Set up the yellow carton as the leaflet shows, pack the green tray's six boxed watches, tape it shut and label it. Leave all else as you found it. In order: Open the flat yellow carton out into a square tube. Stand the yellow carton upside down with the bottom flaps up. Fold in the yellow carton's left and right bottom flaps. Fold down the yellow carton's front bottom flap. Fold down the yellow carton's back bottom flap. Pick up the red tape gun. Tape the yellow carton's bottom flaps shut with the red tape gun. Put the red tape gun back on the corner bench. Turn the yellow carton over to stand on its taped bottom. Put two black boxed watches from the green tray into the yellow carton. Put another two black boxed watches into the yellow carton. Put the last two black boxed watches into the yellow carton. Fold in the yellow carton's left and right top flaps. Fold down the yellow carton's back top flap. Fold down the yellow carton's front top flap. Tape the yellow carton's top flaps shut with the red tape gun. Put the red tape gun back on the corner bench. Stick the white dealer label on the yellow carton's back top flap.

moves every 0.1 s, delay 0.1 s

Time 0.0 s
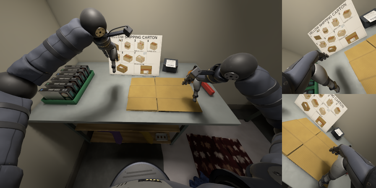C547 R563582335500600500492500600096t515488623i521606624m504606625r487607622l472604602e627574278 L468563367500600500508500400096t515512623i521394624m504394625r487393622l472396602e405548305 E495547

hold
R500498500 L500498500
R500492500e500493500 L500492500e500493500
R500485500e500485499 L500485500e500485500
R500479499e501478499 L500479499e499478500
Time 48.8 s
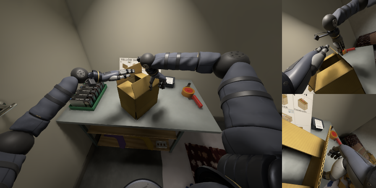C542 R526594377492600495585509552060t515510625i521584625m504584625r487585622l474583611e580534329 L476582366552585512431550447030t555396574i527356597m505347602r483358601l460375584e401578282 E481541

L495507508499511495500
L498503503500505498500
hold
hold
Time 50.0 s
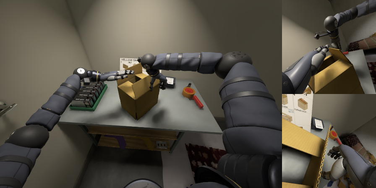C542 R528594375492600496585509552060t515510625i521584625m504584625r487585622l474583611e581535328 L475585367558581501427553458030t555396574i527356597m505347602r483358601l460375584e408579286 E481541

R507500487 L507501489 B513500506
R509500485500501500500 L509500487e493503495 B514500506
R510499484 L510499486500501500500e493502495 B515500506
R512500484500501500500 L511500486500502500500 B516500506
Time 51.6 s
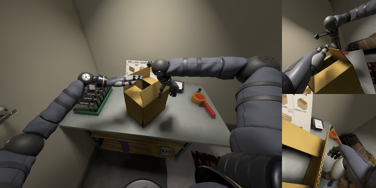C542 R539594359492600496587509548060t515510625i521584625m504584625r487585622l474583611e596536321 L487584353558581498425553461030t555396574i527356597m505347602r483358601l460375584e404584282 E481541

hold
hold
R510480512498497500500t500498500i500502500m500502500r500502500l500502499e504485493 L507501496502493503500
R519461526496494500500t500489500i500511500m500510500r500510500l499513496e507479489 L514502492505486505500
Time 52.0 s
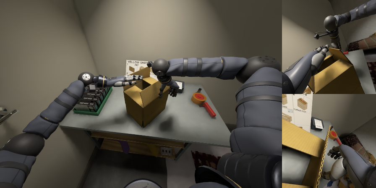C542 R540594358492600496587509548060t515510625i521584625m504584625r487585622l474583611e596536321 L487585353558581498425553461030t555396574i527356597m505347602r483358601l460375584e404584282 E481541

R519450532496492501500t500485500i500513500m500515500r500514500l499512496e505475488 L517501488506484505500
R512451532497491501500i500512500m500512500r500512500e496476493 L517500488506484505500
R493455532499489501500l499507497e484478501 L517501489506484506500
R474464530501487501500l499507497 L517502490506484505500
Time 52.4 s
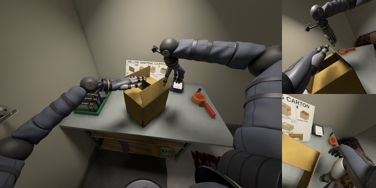C542 R546575371492599489582513556086t515496625i521597626m504598625r487598622l473592608e597526317 L493585350550585516430551449030t555396574i527356597m505347602r483358601l460375584e397581279 E481541

R456481524502488501500 L517502490507484505500
R446498516503490501500 L517502490507484505500
R442511512503493501500 L517502491506484505500
R443518512502495502500 L517501492506483506500
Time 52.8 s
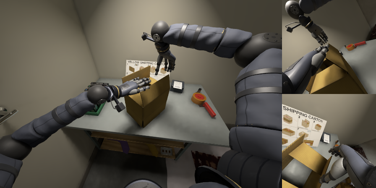C542 R531566381492599490571513569090t515494625i521599626m504599625r487600622l472598606e583520322 L500586346538586534439551439030t555396574i527356597m505347602r483358601l460375584e399582279 E481541

R446523515499498503500 L518501491506483506500
R451526516 L518501491507483506500
R469529510 L518502491507484506500
R488531502501500499500 L518502491506484506500
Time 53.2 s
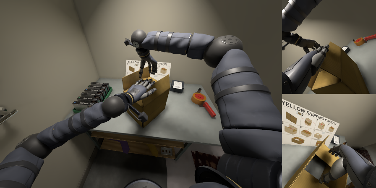C542 R508575387490599489567515572090t515494625i521599626m504599625r487600622l472598606e563524330 L507587343521585549451552430030t555396574i527356597m505347602r483358601l460375584e411588284 E481541

R498530498503500498500 L519502491506484506500e539501514
R499528496505500497500 L519501491506485505500e535494514
R497524496506500495500 L511501495504490503500e522492510
R495520496506500495500 L502500498
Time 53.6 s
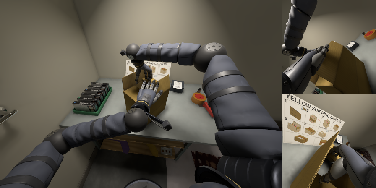C542 R504588388493599492568510573090t515494625i521599626m504599625r487600622l472598606e559529332 L513588339502581559464556425030t555396574i527356597m505347602r483358601l460375584e427590289 E481541

R495517497505500496500
R497514498503500497500
R500509499
hold
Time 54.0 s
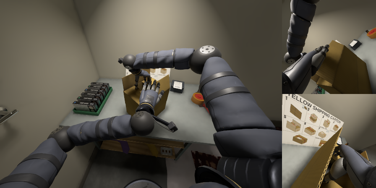C542 R503595387500600500568500573091t515494625i521599626m504601625r487600622l472598606e557531333 L514588339499580560466556425030t555396574i527356597m505347602r483358601l460375584e429588290 E481541

hold
Rm500498501
hold
Rm500497501
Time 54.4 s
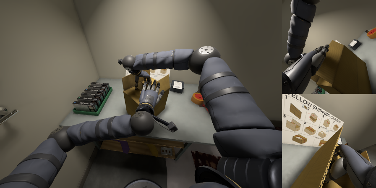C542 R503596387500600500568500573091t515494625i521599626m504601625r487600622l472598606e557531333 L514588339499580560466556425030t555396574i527356597m505347602r483358601l460375584e429588291 E481541

L500500501
L499500501
Rt499500500
Rm500497500
hold
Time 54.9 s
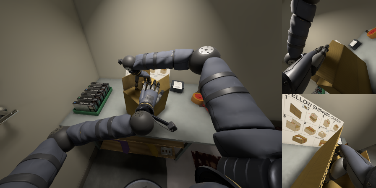C542 R503596387500600500568500573091t515494625i521599626m504600625r487600622l472598606e557532333 L514588339499580560466556425030t555396574i527356597m505347602r483358601l460375584e429588290 E481541

Rm501496500
Rt499501499 L500505500
L499514500500499500500
R500502500500499500500 L495519503499498500500
Rt499501500m500499500 L491517508497497499500
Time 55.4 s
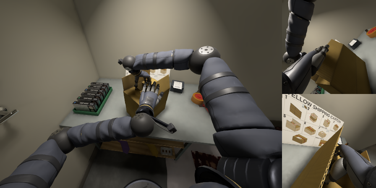C542 R503596387500600500568500573090t515494624i521599626m505598625r487600622l472598606e557532333 L514591339498580560467556424030t555396574i527356597m505347602r483357601l460375584e429590290 E481541

L488513512496497498500
Rt499501501 L487513514495497497500r500499499
L488511512496498498500r500499499
Rm500500501
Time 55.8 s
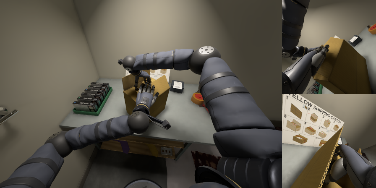C542 R503596387500600500568500574090t515494624i521599626m504598625r487600622l472598606e557532333 L509596344499583556471553420030t555396574i527356597m505346601r483354597l460375584e426593288 E481541

Rm499501501 Lr499500499
Lm498501502r499501500
Lr499501500
Rm499501500 L497505504497499499500m498501502r499501500
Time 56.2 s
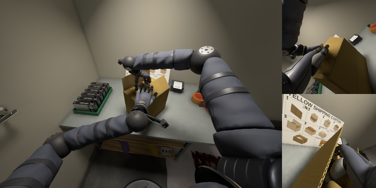C542 R503596387500600500568500574089t515495624i521599626m504598626r487600622l472598606e557532333 L508597344499583556471553420030t555396574i527356597m506346601r483354596l460375584e424593287 E481541

Rm499502500 L492512508495498498500m498501501r499501500
L490518510492497496500m498503502r500501499e493503496
Rt498500500 L490521509489498495500m497505505r500500498
R506494504499501500500t498497500i500503500m500505500r500503500l500503498 L492523506487499495500m497501500r500498496
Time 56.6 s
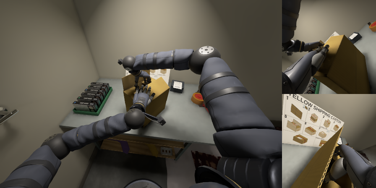C542 R503596387500600500568500574089t515495625i521599626m504599626r487600622l472598606e557532333 L506602347500587550474548416029t555396574i527356597m505347603r482356598l460375584e423594286 E481541

R516479510499502500500 L495525503487499495500m497500499r500496493
R529473507499505501500t499498500m500505500e520485494 L497520501490499496500m497499498r500497496
R539480494498510503500t501500500m500501500 L499511500494499497500m497500498r500498498
R543490483497513504500t501508500i500492500m500492500r500492500l499492503 L500505500497499499500m498500498r500498498
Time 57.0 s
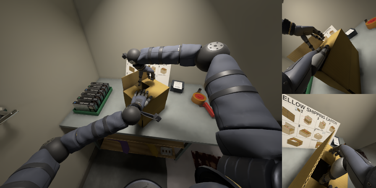C542 R511588388499600499571502570096t514492624i521602625m504604626r487602622l473598606e561528331 L504610347505593538477538410030t555396574i527356596m504347602r482355598l460375584e422597283 E481541

R542497480496514504500t501512500i500490500m500489500r500489500l499489504 L500503500m498501499
R531506483496511503500t501511500i500490500m500489500r500489500l499495502 Lm498501499r500498498
R514517490498506501500t500510500i500491500m500489500r500489500l500498500 Lm499504502
R502520496t500505500i500496500m500495500r500496500 L499494501m499500497
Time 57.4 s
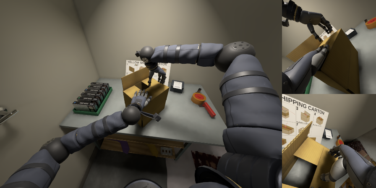C542 R526588381492600495582509556074t515504624i521591626m504592626r487591622l473586610e576527328 L504610347506593537478537410030t555396574i526356596m504346601r482353596l460375584e421597283 E481541

R498516499t500505500i500497500m500495500r500496500 L498477501m499502499r500501501
R499509499t500502500i500497500m500496500r500498500 L493467502499504499500i500501501m499500498r500502502
R499507499t500503500i500499500m501499500 L483469503500511497500m501499501r500502502
Rt500513499i499494500m500495500 L474474506500516495500m502498500e460483491
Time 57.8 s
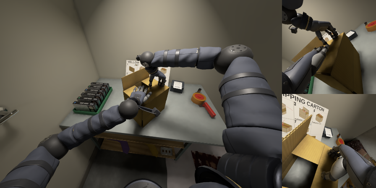C542 R526593380493600497583507556064t515509625i521587626m504588625r487586622l474583611e577529329 L502600348508593536474537411030t555396574i527356597m503347599r482354597l460375584e421594286 E481541

Rt501524496i499488499m500492499 L471473509500518494500m501500502
Rt501524496i499486499m500491499 L472472511500518494500m501501502
Rt500489501i501497500m500500501l499504499 L475473513499518494500
Rm500504501 L477476514499518493500m500501501
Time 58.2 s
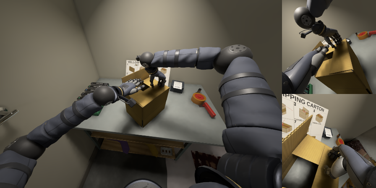C542 R526593380494600497583507555035t516531621i520582625m504580624r487585622l474583611e577530328 L492589351524592532455539420030t555396574i527357597m504346601r482355597l460375584e405586281 E481541

L478481516499517492500
L478487519498517492500
Rm500503500 L480492521498517493500
L481497522499517492500
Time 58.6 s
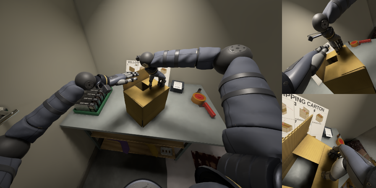C542 R526593380494600497583507556060t515510625i521585625m504583625r487585622l473586610e577530329 L483581358540589522441544432030t555396574i527357597m504347602r482355597l460375584e397579279 E481541

Rm500503501l499502499 L482503523499518492500
L482508524499518492500
L482512525499517492500
L486512519500513494500
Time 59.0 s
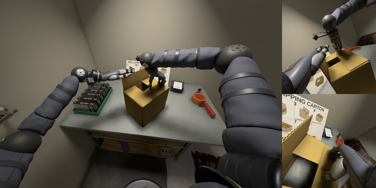C542 R526593380494600497583507556060t515509625i521585625m504584625r487585622l473584611e577530329 L476582367554584508431550448030t555396574i527357597m504347602r482355597l460375584e403581283 E481541

L494506510500507497500
R500506500m500503501
hold
hold
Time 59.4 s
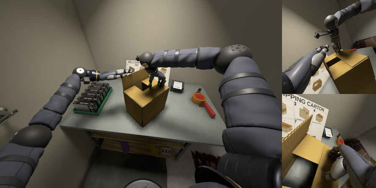C542 R526593380494600497583507556060t515509625i521584625m504584625r487585622l473584611e577529329 L473584370559581503428553455030t555396574i527357597m504347602r482355597l460375584e410580287 E481541

hold
L500502501
Rm500503501 L500502502
hold
hold
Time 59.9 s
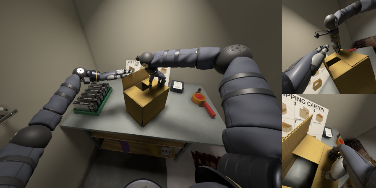C542 R526593380494600497583507556060t515509625i521585625m504584625r487585622l473584611e577530329 L473585370558581503428553455030t555396574i527357597m504347602r482355597l460375584e410580287 E481541

hold
L501511503500501500500
Rm499504502 L502521504500502500500
L508520497501503500500
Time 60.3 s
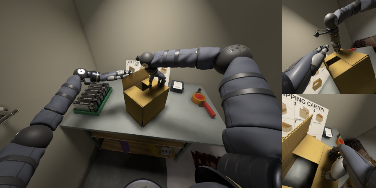C542 R526593380494600497583507556061t515509625i521585625m504584625r487585622l473584611e577530329 L473588371558581502428553455030t555396574i527357597m504347602r482355597l460375584e410580288 E481541

Ri500498501 L513512489502504502500
L516511484503508504500
L517513484504512506500
L517518486505514508500m500502503r503502503
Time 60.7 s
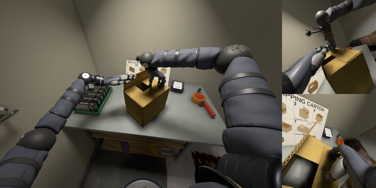C542 R526593380494600497583507556061t515509625i521585626m503585626r487585622l473584611e577530329 L478592366556583501423553464030t555396574i527357597m504345599r479353595l460375583e412584287 E481541

Ri500499500m501503501 L515523489505514509500m500502503
Ri500499499 L512526491504512511500m499503504r505504505e506496505
Rm502503501 L509528493504509514500r506504505
Ri500498499 L505529496504506516500m497503504r506505505
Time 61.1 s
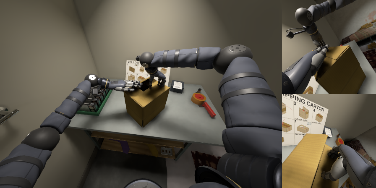C542 R526593380494600497583507555061t515509625i521584626m503585625r487585622l473584611e577529329 L483600361546589500413546481030t555396574i527357597m507346601r480353595l460375583e414584288 E481541

Ri500500499m502503501 L502528499503504515500m497502503r506505505
Ri500501500 L501521501502503510500m497501501r505505505
L500515501500502506500m498503503
Lm498502501r504503504
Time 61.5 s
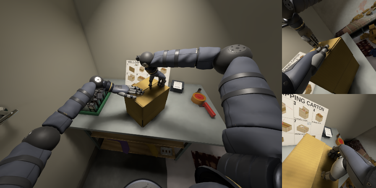C542 R526593380494600496583507555060t515509625i521584625m504584625r487585622l473584611e577529329 L483609361533594504406533488030t555396574i527356597m504346602r483355596l460375583e415584288 E481541

Lm499506506
Lm499503502
Lm500507506r503504505
R500504502 Lm500503501r502504505
R500491502 L500508501m501507505
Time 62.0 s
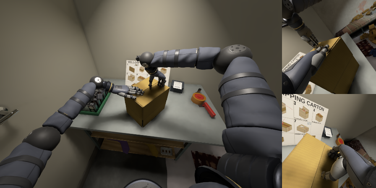C542 R526593380494600496583507555061t515509625i521584625m504585625r487585622l473584611e577530329 L483609361533594503407534488030t555396574i526356596m503346602r484355597l460375584e415584288 E481541

R504479502t500504500i500495500m500497501r500496500l500503499 Lm501503501
R527478501500502502500r500495500l500495499 Lm500503502r501505505
R551487499501505502500t500504500i500495500m499495499r500495500 Lm500504504r500505505
R566498499501507501500t500504500i500496500m499494499r500495500e548503478 L501506500i500502502r500505506
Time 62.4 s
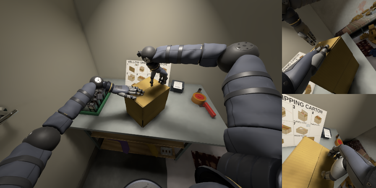C542 R530586380493600496583508555056t515512625i521581625m505584626r487582622l473583611e582527326 L483609360534594503407534488031t555396574i527355595m504345599r484354596l460375583e415584288 E481541

R567506499502509500500t500504499m500494499l499501499 Lr500506506
R564514500502510500500t500504500l499500499 Li500502503m500504506r499506506
R562520501502510500500t500508499i500495500m500498500 Li499502503m500504506
R561526501502510499500t500501500i500499500 Li499503503r499505506
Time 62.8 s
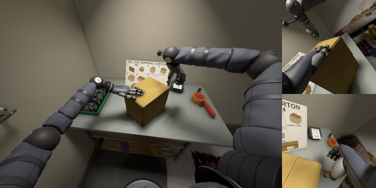C542 R557588379491600500589508544046t515516624i521577625m504577625r487577622l472580609e601531317 L483609360533594503406533489031t555396574i527355595m504346599r484355597l460375583e415584288 E481541

R559529501503511499500t500507499i500496500m500498500 Li499501501m500504504r498506507
R557531502503511499500t499497500i500502500m500499500 Li499502502m500505505
R557533503503511498500m500500501 Li499503503m501505506
R556535504503510498500m500501500 Lr498506506
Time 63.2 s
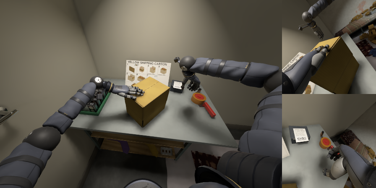C542 R583599379492600505595506530039t515521624i521574625m504575625r487577622l472579609e613540308 L483609360533594503406534489030t555396574i527356596m504346600r483355597l460375583e415584288 E481541

R555535504503510498500 Lm501505506
R555535504503510498500 Li500503503m501506507
R555535505503509499500 Li500503504r498505506
R555535506502508499500
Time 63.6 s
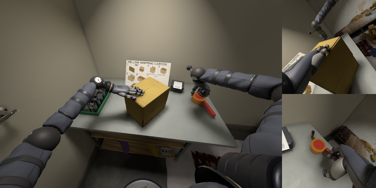C542 R606614380496599510599503516044t515517624i521576625m504576625r487577622l472579609e619547302 L483609360534594503407534489030t555396574i527357596m504346601r483356598l460375583e415584288 E481541

R555535507502508498500 Lr497505506
R555535508502508498500 Lr497506506
R552531508502507499500 Lr498507507
R533519506 Lr498508507
